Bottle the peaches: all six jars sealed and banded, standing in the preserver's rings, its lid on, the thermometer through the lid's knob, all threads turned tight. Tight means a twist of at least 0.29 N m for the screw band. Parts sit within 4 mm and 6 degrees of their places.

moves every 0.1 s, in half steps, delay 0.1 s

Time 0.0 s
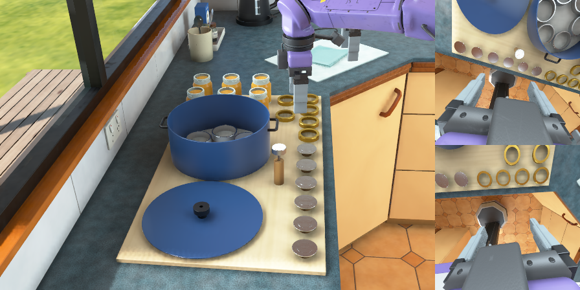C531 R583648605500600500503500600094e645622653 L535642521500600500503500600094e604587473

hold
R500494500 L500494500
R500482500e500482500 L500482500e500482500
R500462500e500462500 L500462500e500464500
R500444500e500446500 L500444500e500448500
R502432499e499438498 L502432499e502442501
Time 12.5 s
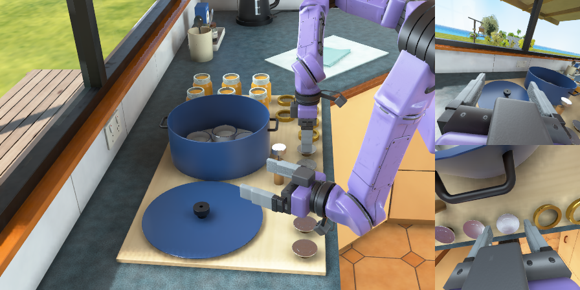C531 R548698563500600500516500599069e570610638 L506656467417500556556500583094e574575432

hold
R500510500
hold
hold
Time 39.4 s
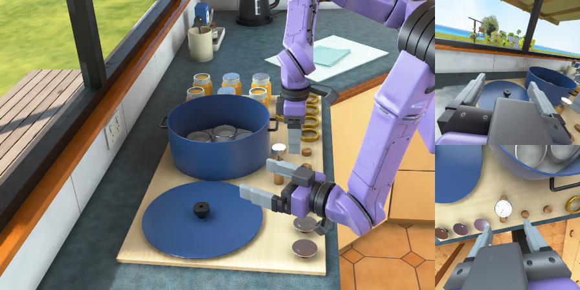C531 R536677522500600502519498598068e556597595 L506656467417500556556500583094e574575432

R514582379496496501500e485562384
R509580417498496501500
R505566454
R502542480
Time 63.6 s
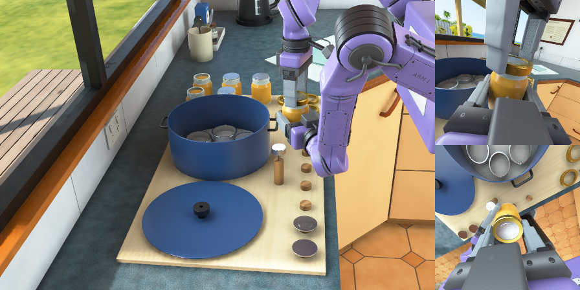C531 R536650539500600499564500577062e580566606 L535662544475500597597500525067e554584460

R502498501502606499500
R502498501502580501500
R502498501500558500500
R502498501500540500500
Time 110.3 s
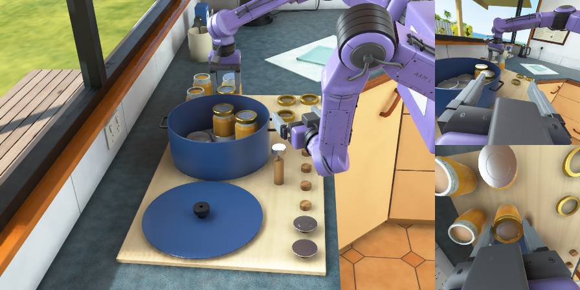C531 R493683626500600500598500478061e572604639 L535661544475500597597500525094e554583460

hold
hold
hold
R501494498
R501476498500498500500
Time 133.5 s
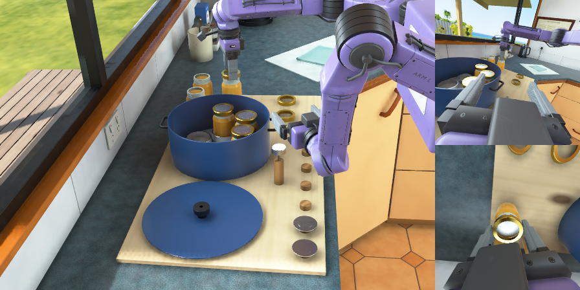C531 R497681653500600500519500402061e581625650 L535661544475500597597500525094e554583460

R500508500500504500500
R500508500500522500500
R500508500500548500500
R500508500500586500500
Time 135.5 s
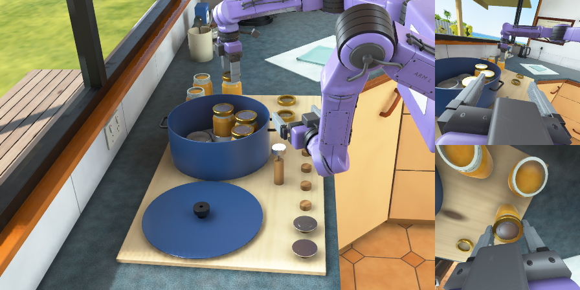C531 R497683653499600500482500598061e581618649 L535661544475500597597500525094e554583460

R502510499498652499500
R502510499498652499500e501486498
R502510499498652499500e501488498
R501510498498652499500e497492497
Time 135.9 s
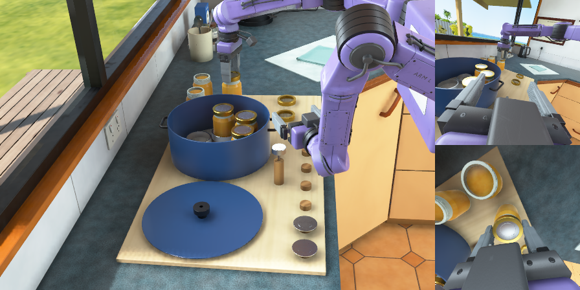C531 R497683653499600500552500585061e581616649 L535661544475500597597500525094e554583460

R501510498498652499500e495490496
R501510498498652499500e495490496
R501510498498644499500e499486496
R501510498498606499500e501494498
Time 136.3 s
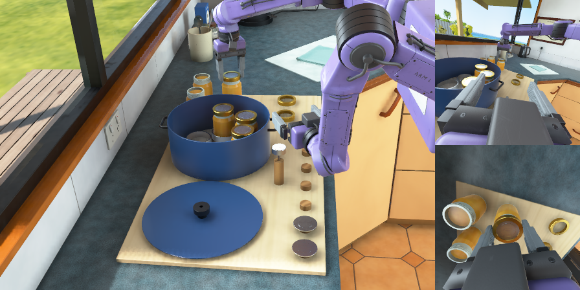C531 R497683653500600500600500509061e580614648 L536661544475500597597500525094e554583460

R501510498498562499500e501494498
Re502502501
hold
hold
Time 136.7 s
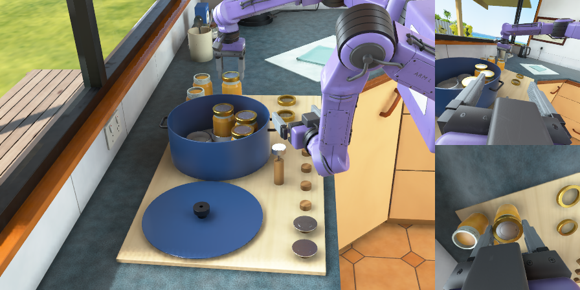C531 R497683653500600500596500473061e580613648 L536661544475500597597500525094e554583460

hold
R501494498
R501476498500496500500
R501442496500470500500
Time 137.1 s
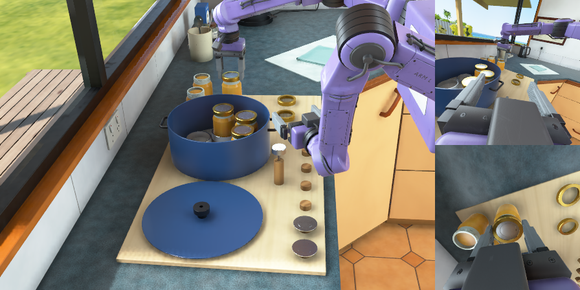C531 R497683653500600500596500473061e580613648 L535662544475500597597500525094e554583460

R503408490499438502500
R511384476499398502500
R518376457500372500500e520474510
R525384434500356500500
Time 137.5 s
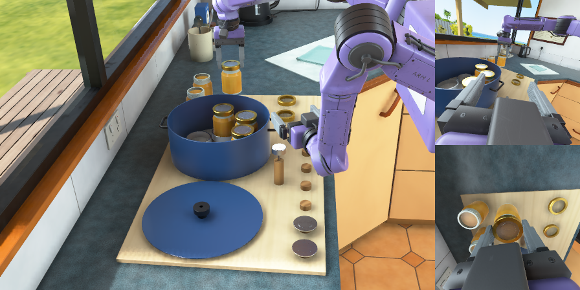C531 R498670651500600500600500507061e582609649 L535661544475500597597500525094e554583460

R530398417500348500500
R537420400500346500500
R542438387500346500500e516492509
R545454378500346500500e510502507
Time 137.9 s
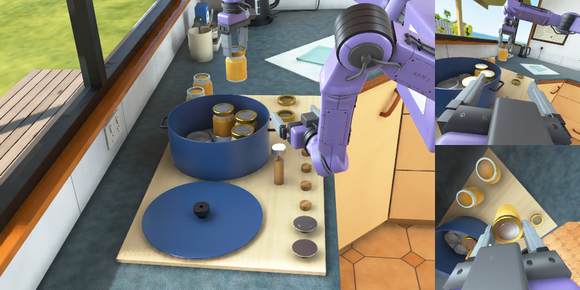C531 R504654636500600500554500584061e586605651 L535662544475500597597500525094e554583460

R546466374500346500500e503506503
R547480372500346500500e496506499
R549488372500346500500e489506495
R549494371500346500500e485512494
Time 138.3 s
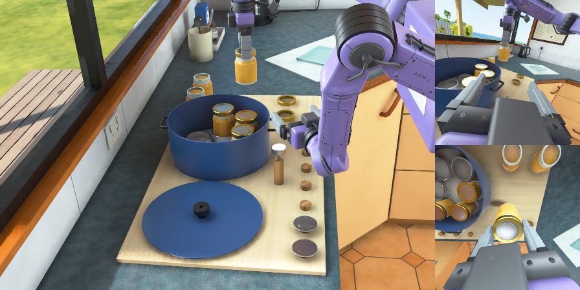C531 R510650619500600500483500598061e587606651 L535661544475500597597500525094e554583460

R549496371500346500500e475512487
R549498371501346498500e466512480
R549498371501346498500e460514474
R549498371501348498500
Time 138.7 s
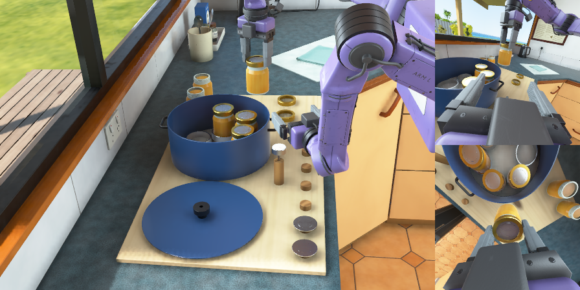C531 R518650596500600501409500542061e582608649 L535661544475500597597500525094e554583460

R549498372498348499500
R547496372498348499500e447518458
R547496372498348499500e441526450
R545496371500346500500
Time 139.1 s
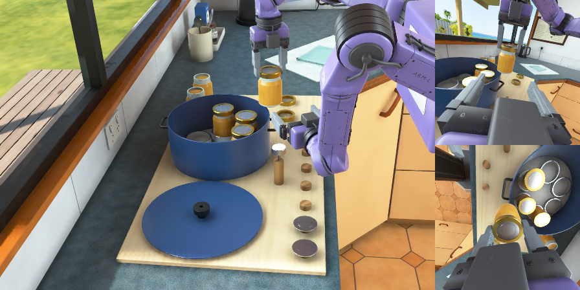C531 R525650578500600500404500470061e577610645 L535661544475500597597500525094e554583460

R545498371500348500500
R542498373500348500500e435532421
R540498374500354500500e436538411
R534498387498380499500
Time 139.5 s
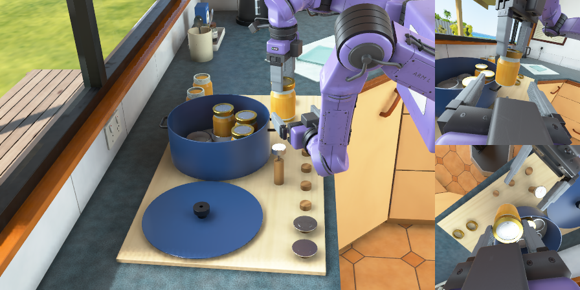C531 R532650556500600501468501405061e563615630 L535662544475500597597500525094e554583460

R528498402498410499500
R521498425498448499500
R516498444
R510496465
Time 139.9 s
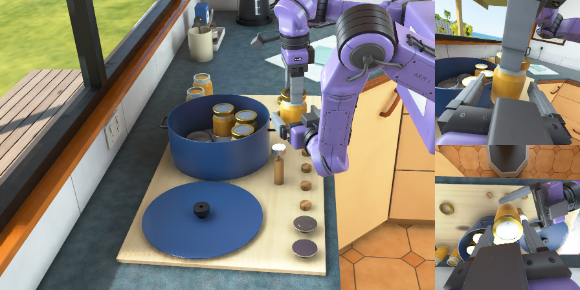C531 R536650542500600500508500400061e557618619 L535661544475500597597500525094e555583460

hold
hold
R502498501
hold
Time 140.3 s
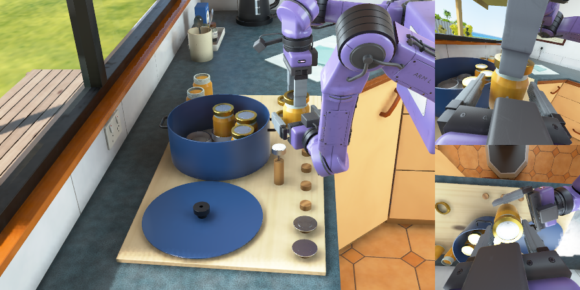C531 R537650539500600500509500400061e557618618 L535661544475500597597500525094e555583460

hold
hold
hold
L500500500500500500461
hold
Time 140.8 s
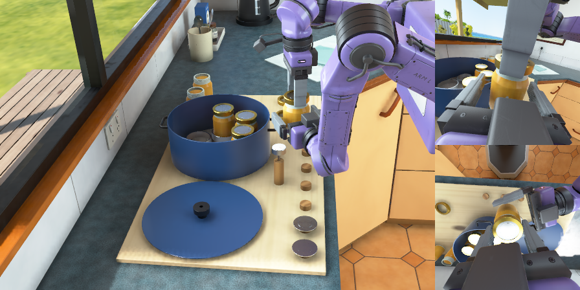C531 R537650539500600500509500400061e557618618 L535661544475500597597500525093e555583460

hold
hold
R502498499500512500500
R502498499500532500500
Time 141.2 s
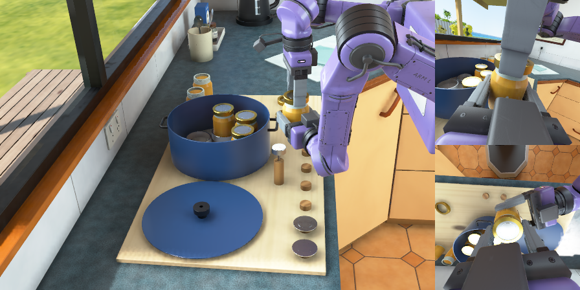C531 R537650540500600500508500400061e557618618 L535662544475500597597500525066e555583460

R502498499500566500500e503472503
R502498501500600500500
R502498501500624500500e510450509
R502498501500638500500
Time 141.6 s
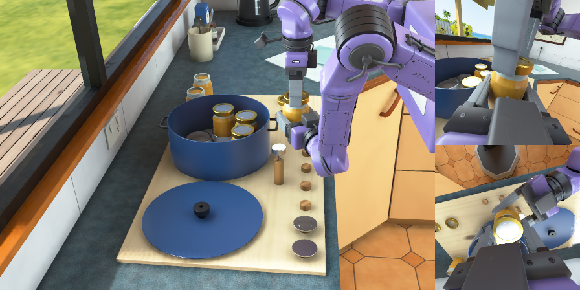C531 R537650539499600500464500407061e558612619 L535662544475500597597500525066e554584460

R502498501501644498500e515438506
R502498501501646498500
R502498501501646498500e516438501
R504498501501646498500
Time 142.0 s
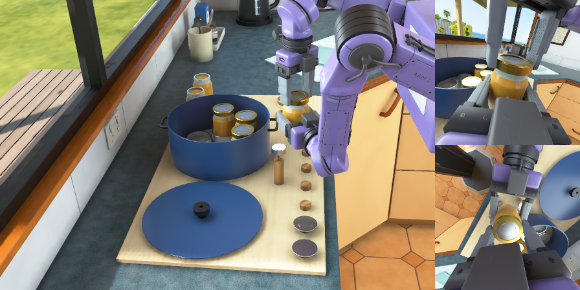C531 R537650539499600500413499451061e559605620 L535662544475500597597499525066e554584460

R504498501501646498500e520440495
R504498501501646498500
R504498501501646498500e524438490
R504498501501646498500
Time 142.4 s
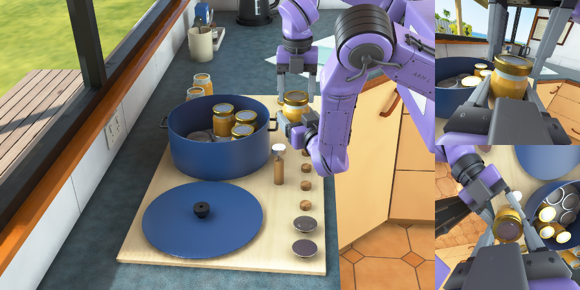C531 R537650539499600500407499537061e564593619 L535662544476500597597499524066e554583460

R504498499499646498500e525440486
R504498499499648498500
R504498499499648498500e528442481
R504498499499646498500
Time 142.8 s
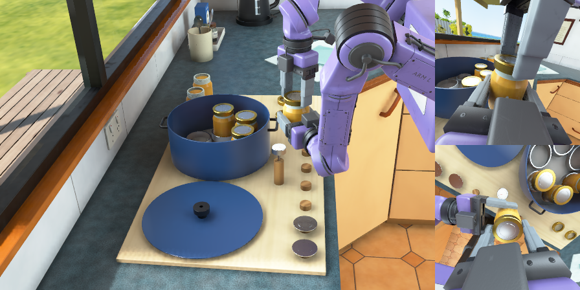C531 R537650539499600500453499588061e567585617 L535662544476501597597500524066e554583460

R504498499499646498500e534444474
R502498499499646498500
R502498499498646499500e538444467
R502498499498646499500
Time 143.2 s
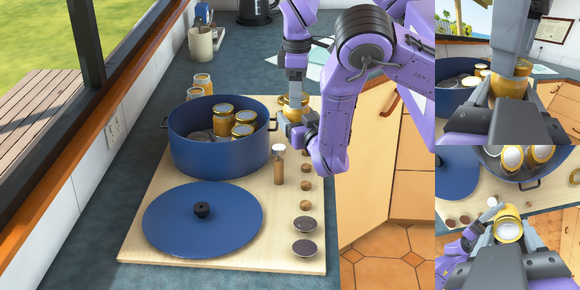C531 R537651539500600500540500592061e573574612 L535662544475500597597500525066e554584460

R504498499500632500500e538450463
R504498501500608500500
R502498501500582500500
R502498501501560498500
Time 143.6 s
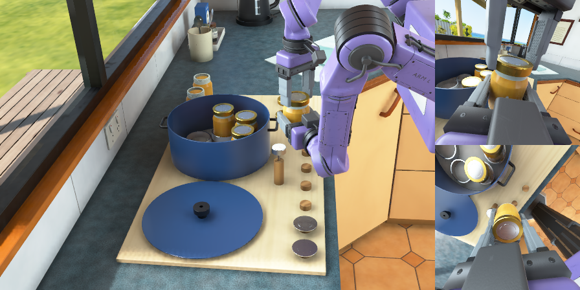C531 R537651539499600500584501554061e578568607 L536662544476500597597500524066e554584460

R502498501501542498500
R502498499500526500500
hold
hold
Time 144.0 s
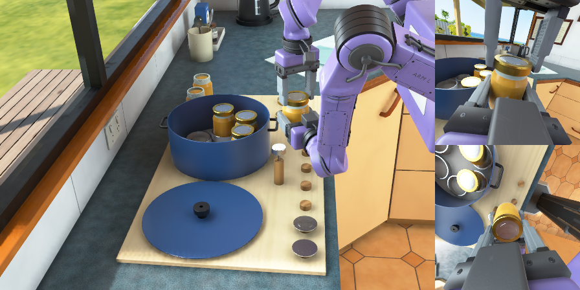C531 R537651539500600500594500534062e581565604 L535662544477500597597500523065e554584460

hold
L498498499500496500529
hold
R500496500500502500500
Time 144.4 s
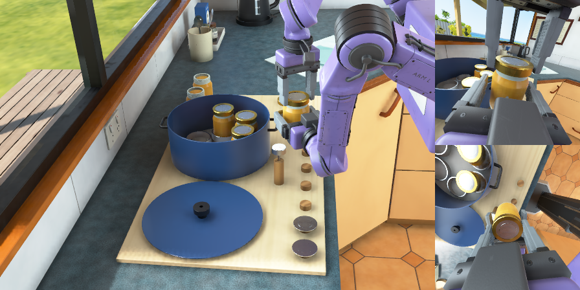C531 R537651539500600500594500533061e581564604 L535662544476500597597501524094e554583460

hold
hold
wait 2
R499498512e498504514
R495498526500496500500
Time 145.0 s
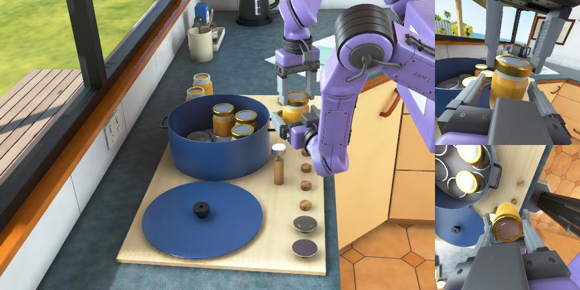C531 R537651539500600500595500533061e581565604 L535662544475500597597500525094e554583460

R487498546500472500500
R479496560500440500500
R464496562500404500500e475550572
R451498555500378500500e462566568
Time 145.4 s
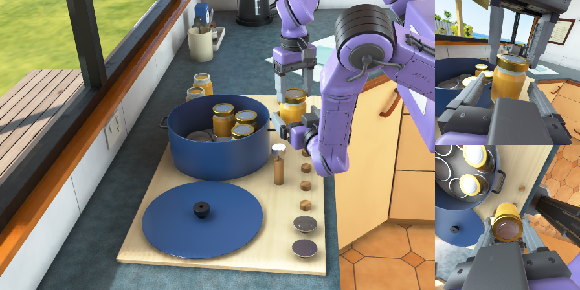C531 R535651546500600500587500549061e580568613 L535661544475500597597500525094e554583460

R435498538500362500500e450578552
R426498525500356500500e447578533
R423498509500354500500e444576513
R421498500500354500500e446574499
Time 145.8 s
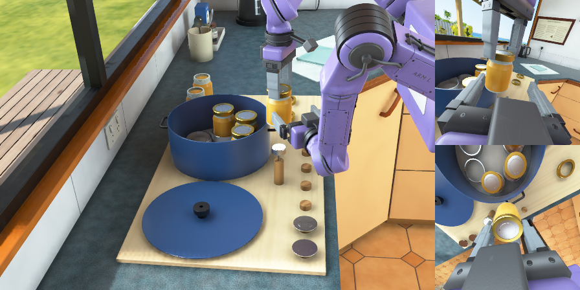C531 R526651552500600500540500592061e574577619 L535662544475500597597500525094e554583460

R422498497500354500500e448572487
R421498492500354500500e450570478
R421498492499354502500e454568472
R422498490499354502500e456566465
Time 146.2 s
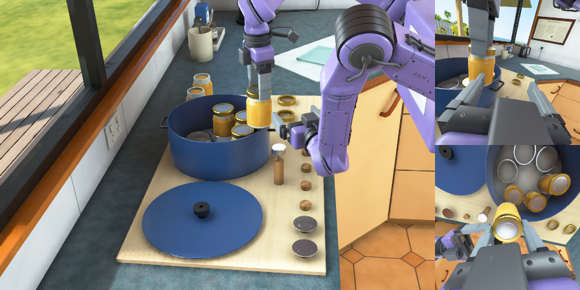C531 R512651552501600500452500588061e563592617 L535662544475500597597500525094e554583460

R422498490499354502500e460564459
R422496490499354502500e462562452
R422496490500354500500e466560443
R422496490500356500500e471554434
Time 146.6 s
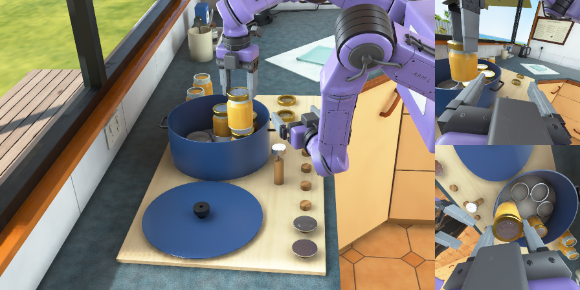C531 R499651551500600500404500527061e557602610 L535662544475500597597500525094e554583460

R426498489500362500500e475548426
R434498490499374502500
R450498492499402502500
R467496493499430502500
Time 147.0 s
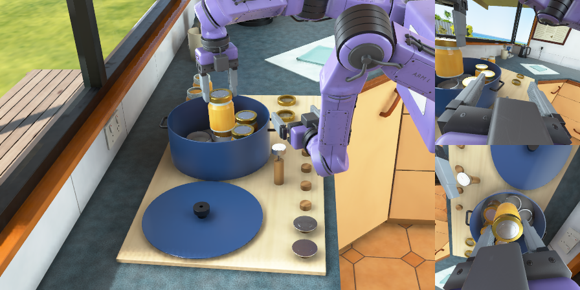C531 R487651550501600500411501454061e553609599 L535662544475500597597500525094e554583460

R483494495499460502500
R493494496
hold
hold
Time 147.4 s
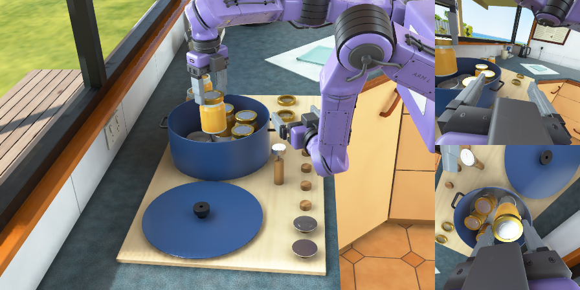C531 R484651550500600500424500435061e553610595 L535662544475500597597500525094e554583460

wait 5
R502496499
hold
hold
hold
R502508501 L496498486499496498500
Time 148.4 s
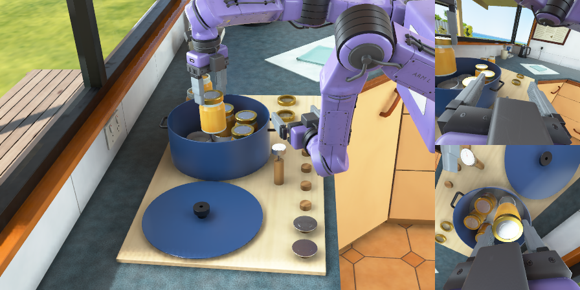C531 R484651549500600500425500434061e553610595 L535662544475500597597500525094e554583460

R499524502 L488498468497492497500
R499552502 L475496433493482496500
R498578501e498544514 L464494400489474495500
R499600502e498556516 L453492372487466494500
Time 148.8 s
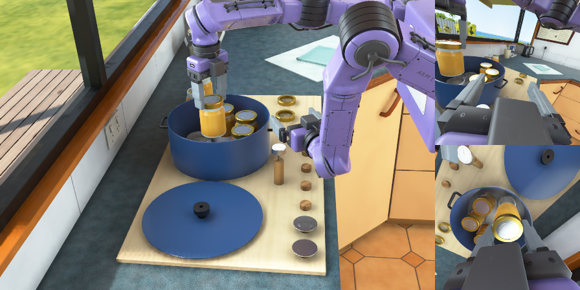C531 R483655550500600500425500434061e552611596 L533661538470503595595499530094e556582458

R501608502e495558511 L447490358489462495500
R501596502e500550508 L444490353490458497500
R502580501 L445488351494458498500
R502560501 L445486349498456501500
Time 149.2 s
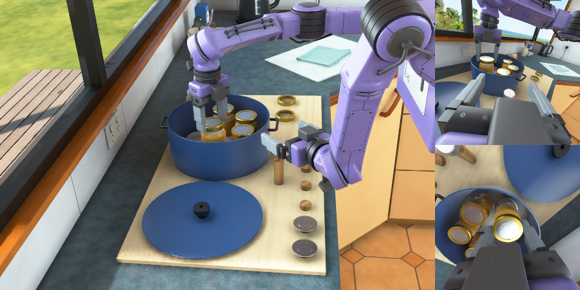C531 R483674550500600500425500434061e552622598 L523660513449510585586500552094e565574447

R502546499 L444486347501456502500
R502534499 L444486347503456505500
R502528499 L444486347505458505500
L447484352508460509500
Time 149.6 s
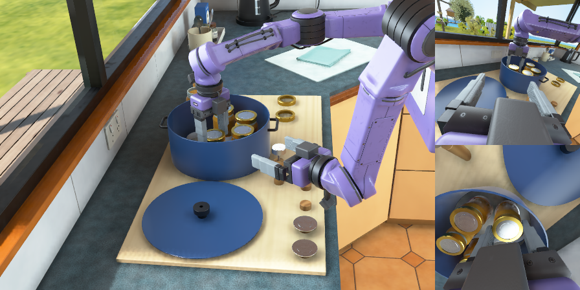C531 R483681550500600500425500434061e552625598 L514658489430508571571500570094e571572438

R501508502 L451484359509462511500
L461488387509468511500
L472490417506478508500
R500502500 L484494454503486505500
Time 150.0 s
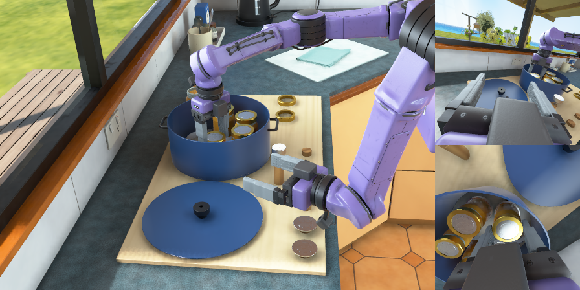C531 R483682550499600500425500434061e552625598 L508656469418501558558500582094e575574431

L491496479501494502500
hold
hold
hold
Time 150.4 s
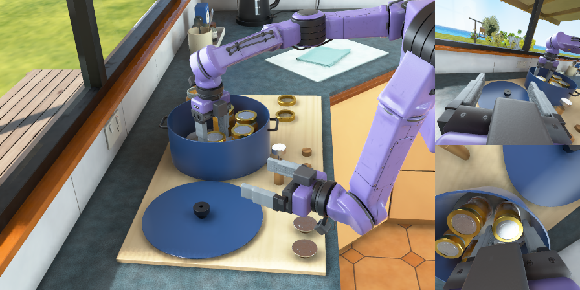C531 R483682550499600500425500434061e552625598 L507655466417500555555500583094e575574430

hold
L499500502
R499502502 L497500503
hold
hold
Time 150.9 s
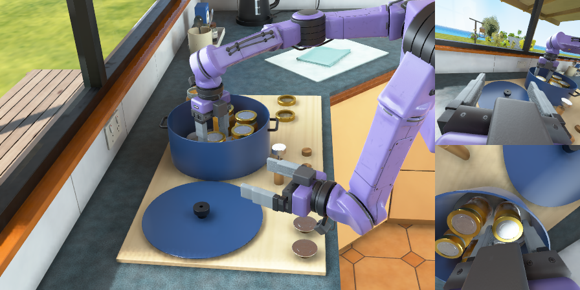C531 R483682550499600500425500434061e552625598 L507655467417500555555500583094e575575430

hold
hold
R500498500
hold
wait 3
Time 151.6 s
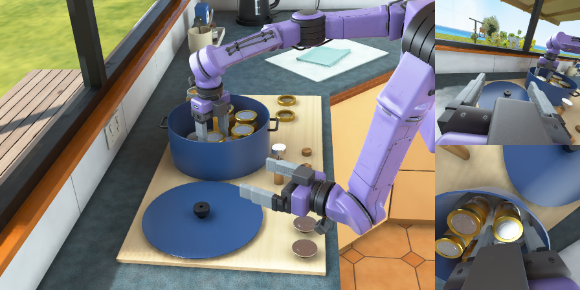C531 R483682550500600500425500434061e552625598 L506655467417500555555500583094e575575430

hold
hold
hold
hold
hold
hold
hold
R500500500500500500511
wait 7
